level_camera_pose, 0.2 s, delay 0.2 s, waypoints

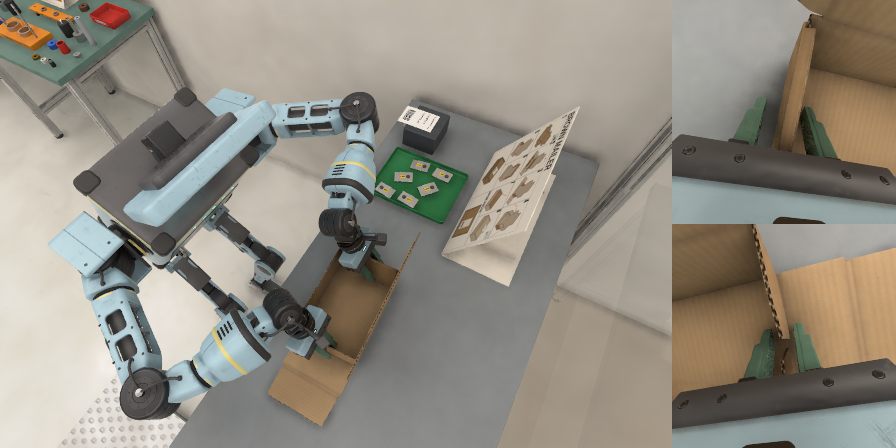R -91 1025 253, 41 89 -20, -46 2 -89, 24. L 33 1020 462, 43 88 -21, -48 2 -88, 42. Base. Camera 1864, -6 86 51, 100 7 0
R477756313541589480454502411024 L508755365543588479452502412042 B500500500

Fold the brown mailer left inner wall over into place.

R478757313542589481454503411026 L509759366548587486453512413044
